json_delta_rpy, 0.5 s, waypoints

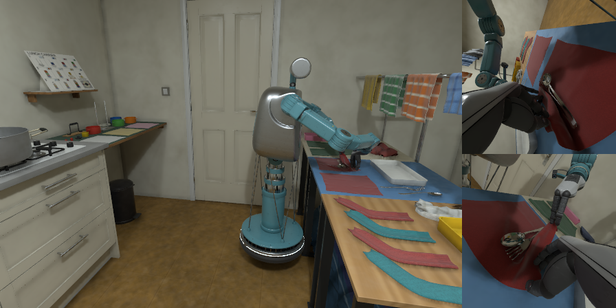R 486 -64 795, 0 0 -100, -17 99 0, 33, tips 15 22 124, 21 70 126, 4 71 125. L 430 74 848, 50 0 -87, -6 100 -3, 0, tips 14 -39 125, 23 -48 125, 5 -49 125. Base. Camera 2 -1649 1322, -18 94 -29, 98 18 0

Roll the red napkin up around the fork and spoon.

{"right": {"position": {"x": 0.0, "y": -0.6, "z": -1.9}, "rotation": {"roll": -0.2, "pitch": 0.0, "yaw": -0.1}, "grip": 0.19, "thumb": {"thumb_x": 0.6, "thumb_y": 5.9, "thumb_z": 1.0}, "index": {"index_x": 0.0, "index_y": -9.5, "index_z": 0.0}, "middle": {"middle_x": 0.0, "middle_y": -9.2, "middle_z": 0.5}}, "left": {"position": {"x": 0.2, "y": 0.0, "z": 0.0}, "thumb": {"thumb_x": 2.5, "thumb_y": -21.5, "thumb_z": -8.4}, "index": {"index_x": -4.1, "index_y": 12.9, "index_z": -5.4}, "middle": {"middle_x": 0.2, "middle_y": 6.1, "middle_z": -3.1}}}
